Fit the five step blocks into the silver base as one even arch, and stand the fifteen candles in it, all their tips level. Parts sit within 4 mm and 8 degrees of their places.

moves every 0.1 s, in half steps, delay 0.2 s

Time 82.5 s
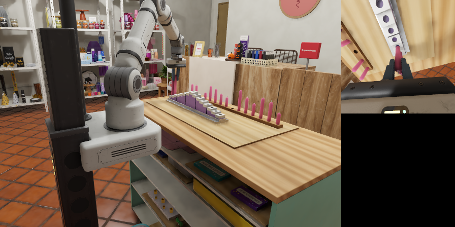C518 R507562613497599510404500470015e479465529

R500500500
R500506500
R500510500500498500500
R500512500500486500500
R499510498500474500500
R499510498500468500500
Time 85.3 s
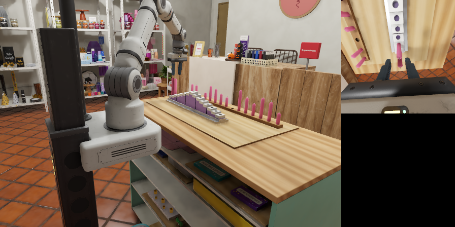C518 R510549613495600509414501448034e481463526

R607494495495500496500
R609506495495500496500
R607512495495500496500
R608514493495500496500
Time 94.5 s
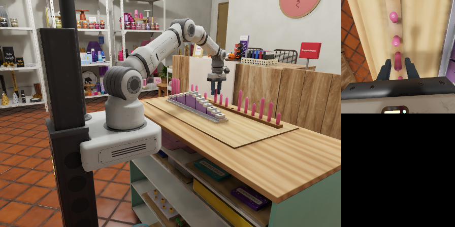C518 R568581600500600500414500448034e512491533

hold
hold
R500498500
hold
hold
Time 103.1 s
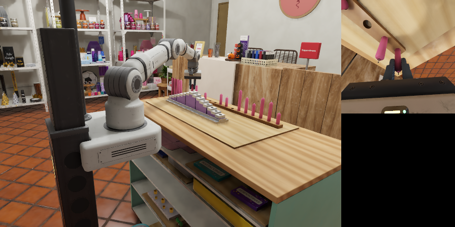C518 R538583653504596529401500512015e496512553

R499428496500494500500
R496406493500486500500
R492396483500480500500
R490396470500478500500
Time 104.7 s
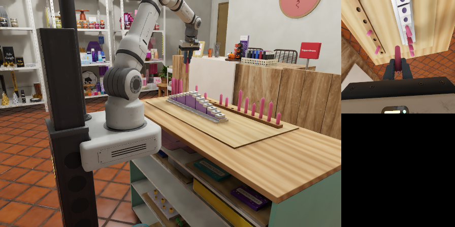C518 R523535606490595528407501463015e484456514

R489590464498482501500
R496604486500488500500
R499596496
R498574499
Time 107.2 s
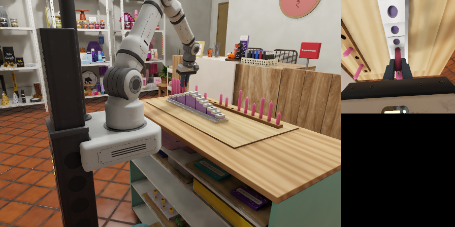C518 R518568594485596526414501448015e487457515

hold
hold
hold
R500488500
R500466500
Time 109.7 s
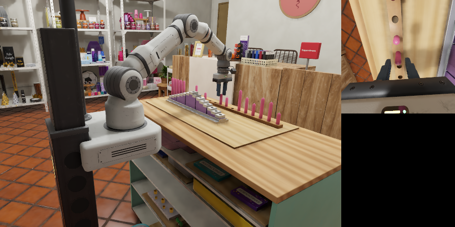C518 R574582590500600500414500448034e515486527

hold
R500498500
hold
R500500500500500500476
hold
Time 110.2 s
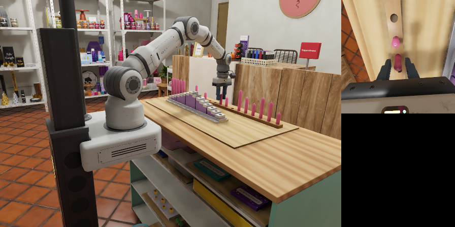C518 R574586590500600500414500449034e516489528

hold
hold
hold
hold
R500496500
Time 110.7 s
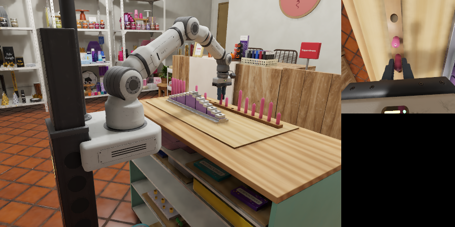C518 R574586590500600500414500449015e516489528

R500490500500500500494
R498474499500500500504
R496448499
R486424498500502500500
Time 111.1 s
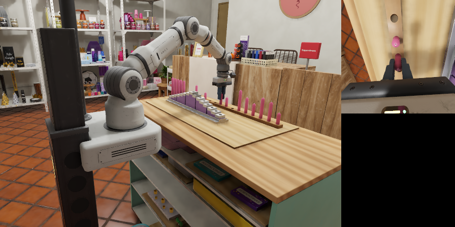C518 R574584590500600500414500449015e515488528

R466408497500506500500
R441408496500510500500
R419416494500510500500
R407428493499510502500
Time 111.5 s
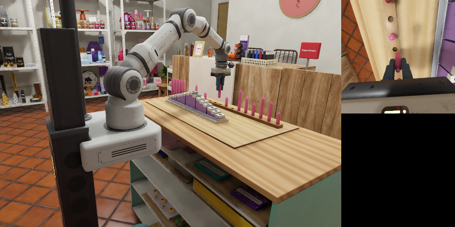C518 R570570589501600500413501451015e512481525

R402436494499510502500
R400438493499512502500
R398438492500512500500
R396448492500510500500
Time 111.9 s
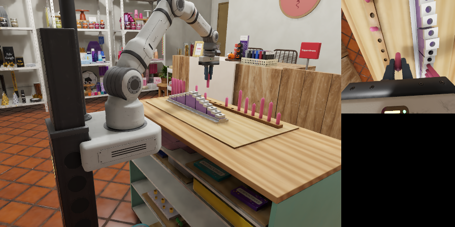C518 R548553588501600501409501459015e496463518

R394468491498510501500
R407504493498510501500
R437554495499510502500
R468582497499508502500
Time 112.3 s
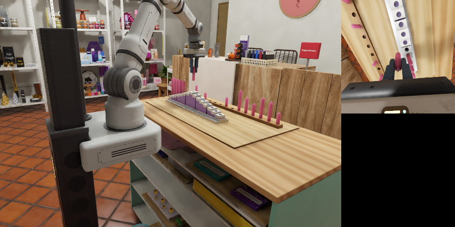C518 R527547586501600500406501466015e483454512

R490580499499506502500
R498552501
R500524500
hold
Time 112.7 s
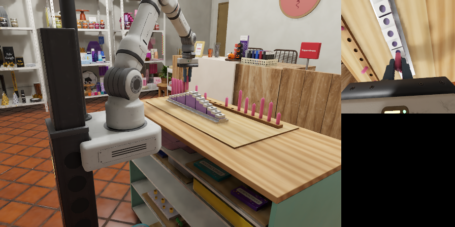C518 R523561586500600500405500470015e484456515

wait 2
R501500498
R500506500
R500510500
R500512500500488500500
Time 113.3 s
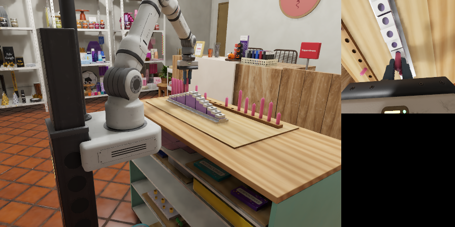C518 R523563586500600500405500470015e484457516

R499510498501474498500
R499510498501468498500
R498510499500468500500
R500512500500478500500
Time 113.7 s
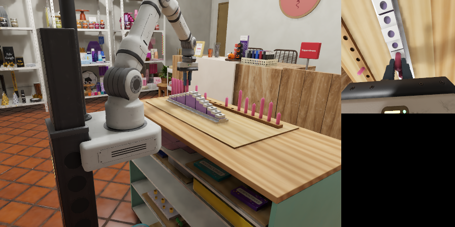C518 R523565586500600500407500462015e485457517

R502512501
R500510500500498500500
R500506500
hold
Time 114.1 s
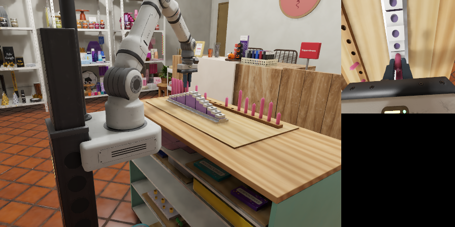C518 R523567586501600500415501448015e485458518

hold
R500500500500500500519
hold
hold
hold
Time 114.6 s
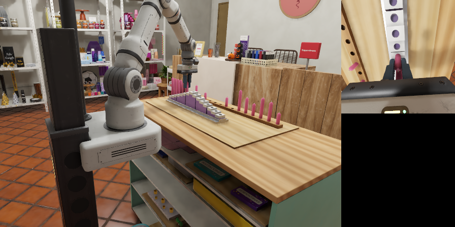C518 R523568586500600500415500448015e485458518

hold
hold
R500488500
R500466500
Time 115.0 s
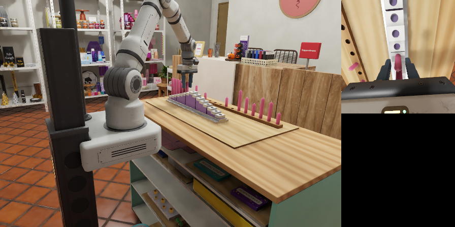C518 R523568586500600500415500448034e485458518

R502438501
R507414498
R526412497
R558430493
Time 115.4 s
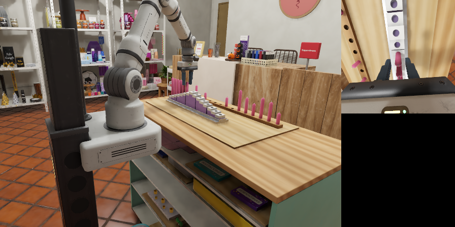C518 R523562586501600500415501448034e484456516

R586464491
R601500489
R603524487
R605536488
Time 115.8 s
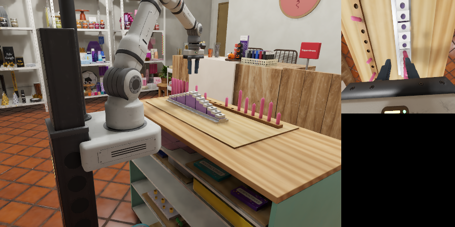C518 R536548584500600500415500448034e489457513

R605538488
R603538487
R601540489
R599544488
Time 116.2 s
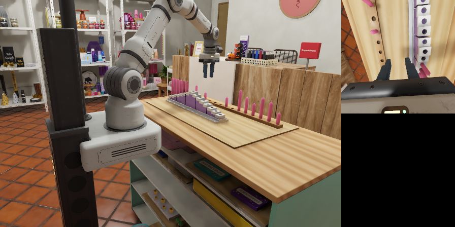C518 R555554582500600500415500448034e499463516

R588558491
R565576491
R539592494
R517600499501502498500
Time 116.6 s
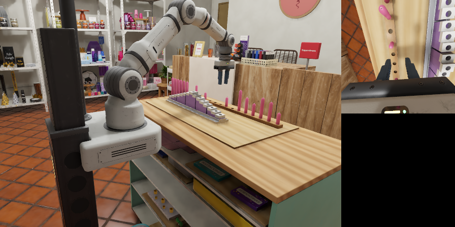C518 R575563580500600500415500448034e512475519

R504594499
R498574499
R498546499
R498520499
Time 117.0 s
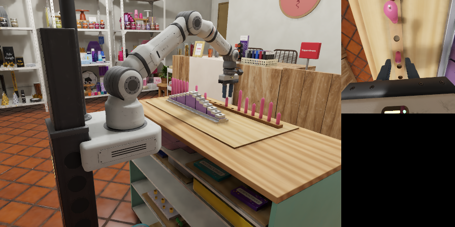C518 R580583579500600500414500449034e518485522

R500504500
hold
hold
R500500500500500500476
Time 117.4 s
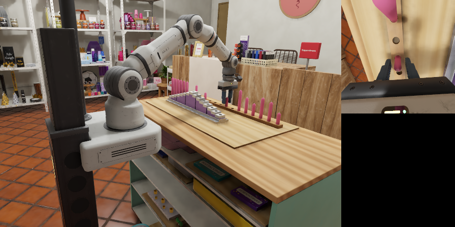C518 R580589579501600500414501449034e519487524

hold
hold
hold
hold
hold
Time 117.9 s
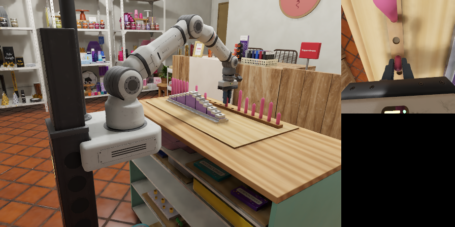C518 R580589579501600500414501449015e519487524

R498496499500500500494
R500490500500500500504
R498476499
R498452499
R485430500500502500500
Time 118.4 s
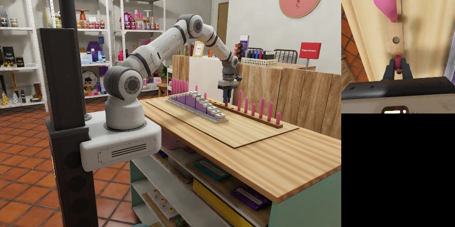C518 R580588579501600500414501449015e519487523

R465416501500506500500
R444416499500508500500
R428420499500508500500
R419428498499510502500
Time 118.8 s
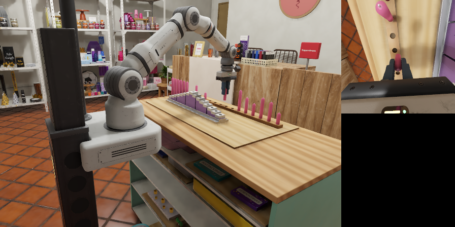C518 R574571579501600500412501452015e512476520

R413432499499510502500
R413436501499510502500
R411436500500508500500
R413436499500508500500
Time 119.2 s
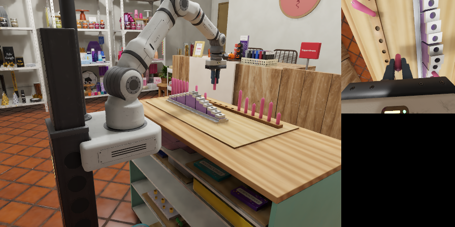C518 R557557579501600500409501458015e500463515

R411436498499508502500
R411454500499510502500
R411490500499510502500
R425532500500510500500
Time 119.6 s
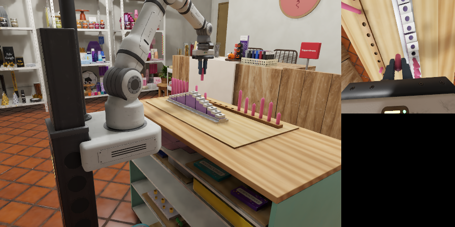C518 R541546579501600500407501463015e490455510

R452568499500508500500
R477582500499508502500
R492572500
R498548499
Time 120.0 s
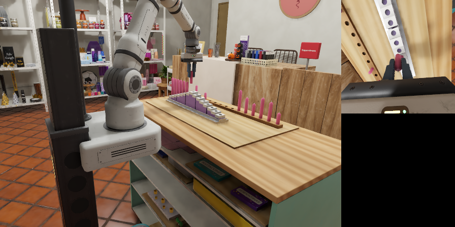C518 R528554579501600500405501469015e483452509

hold
R500504500
hold
hold
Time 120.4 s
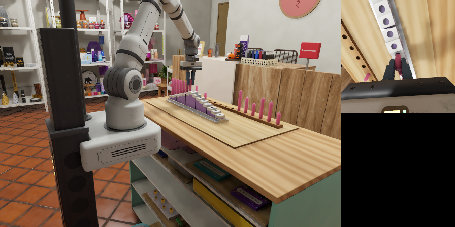C518 R527562579500600500405500470015e485455512

R500502500
R500506500
R500510500
R500510500500488500500
R500510500500474500500
R501510498500466500500
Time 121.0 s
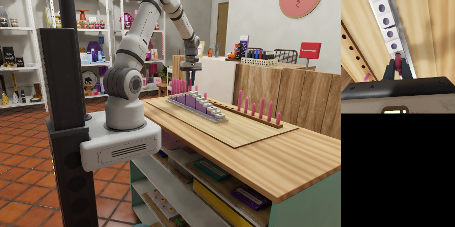C518 R527564579500600500405500470015e486455513

R501512498500468500500
R500512500500478500500
R500512500
R498510499
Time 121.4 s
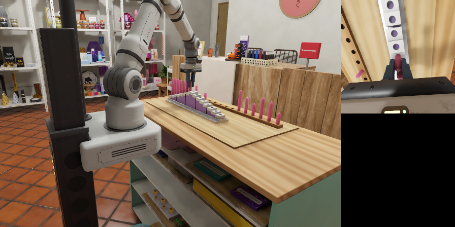C518 R527566579500600500413500451015e486456513

R498506499
R500502500
hold
hold
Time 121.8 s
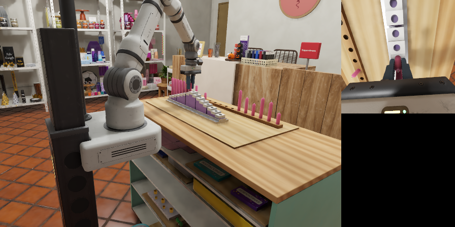C518 R527568579500600500415500448015e487457514

R500500500501500498519
hold
hold
hold
hold
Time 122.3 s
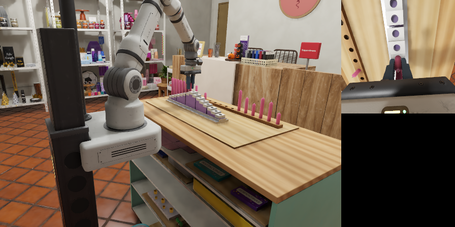C518 R527568579501600500415501448019e486456514

hold
R500488500
R500464500
R501434502
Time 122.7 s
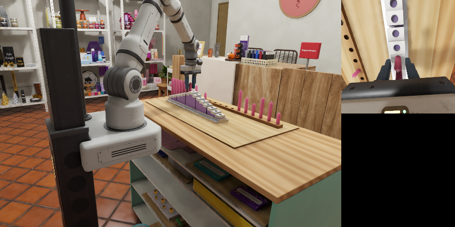C518 R527568579501600500415501448034e486456514

R503410505
R514414523
R537450554
R555496580499500502500
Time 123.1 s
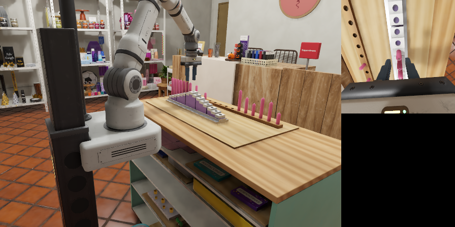C518 R528554580501600500415501448034e484453510

R562530590
R560542589
R561544588
R560546589
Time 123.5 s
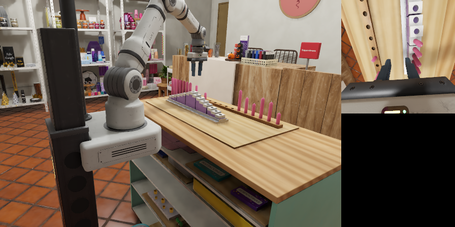C518 R539553595500600500415500448034e490462520

R561550588
R553560579
R543580562
R528598541
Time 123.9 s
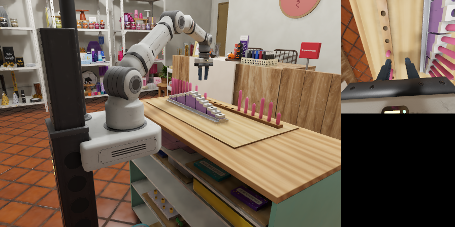C518 R551562613500600500415500448034e500483535

R514606518
R503598505502502499500
R501578498
R501550498
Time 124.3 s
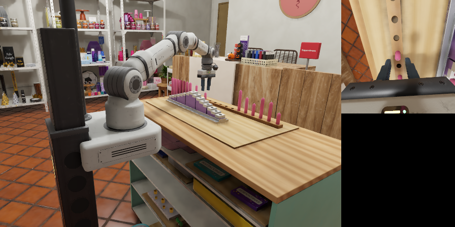C518 R556585621500600500414500448034e507505545

R500524500
hold
hold
hold
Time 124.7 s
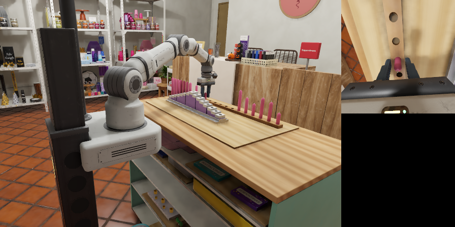C518 R556591621500600501414501449034e507507545

R501500498500500500476
hold
hold
hold
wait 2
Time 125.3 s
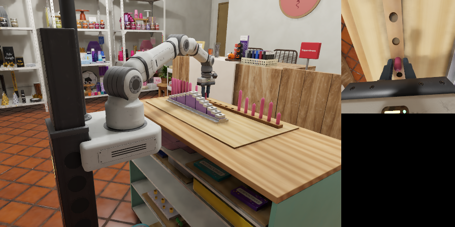C518 R556591621500600501414501449020e507507545

hold
R500498500500500500494
R500496500
R500492500
R498476499
R499452498
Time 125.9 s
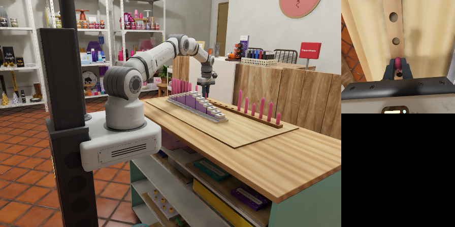C518 R556591621500600501414501449015e507507545

R497430487500502500500
R497420466500506500500
R493416444500508500500
R491422427498508499500
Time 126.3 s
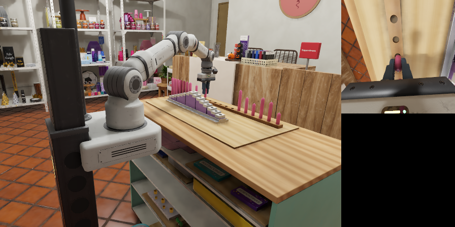C518 R556581619501600501414501450015e506498542

R487430420498510499500
R488436416499510502500
R487436413499510502500
R481438412499508502500
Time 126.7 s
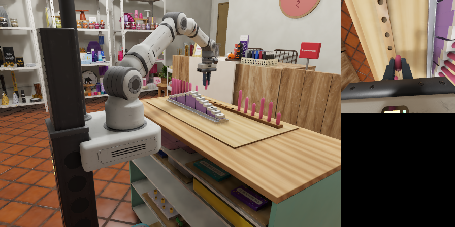C518 R554567606501600500411501454015e503482533

R469440417498508499500
R456446419498510499500
R439456427498510499500
R425474435499510502500
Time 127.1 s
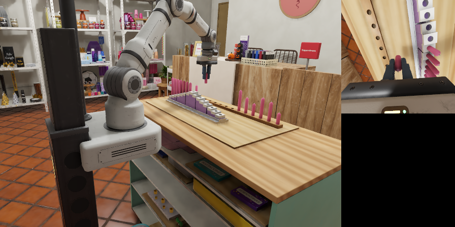C518 R549553586501600501408501461015e494460515

R425506450499508502500
R443546465499508502500
R466570480498508499500
R486568492
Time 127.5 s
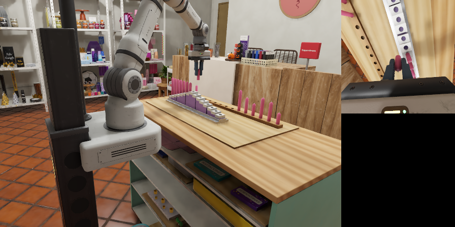C518 R536549575501600501406501467015e486452507

R495546496500502500500
hold
R500504500
hold
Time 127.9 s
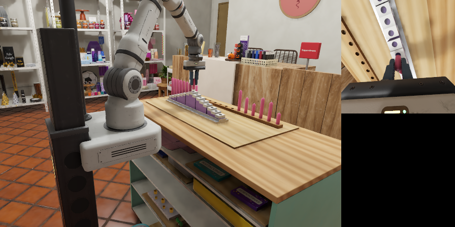C518 R531563572500600500404500470015e486453509

hold
R500502500
R500506500
R500510500
R500512500500496500500
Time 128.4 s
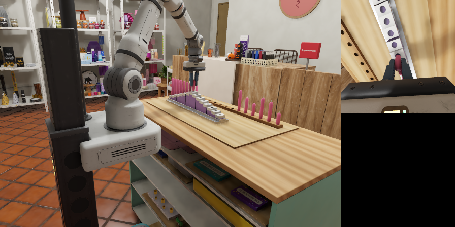C518 R531563572500600500405501470015e487453509

R501510498500482500500
R501510498500472500500
R500512500500466500500
R500512500500470500500
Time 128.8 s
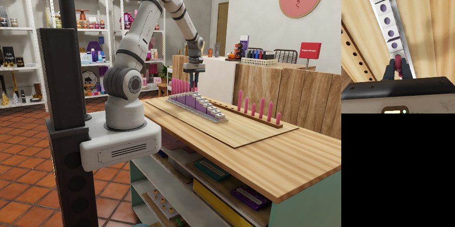C518 R531565572501600500407501463015e487454510

R498510499
R498512499
R500510500
hold
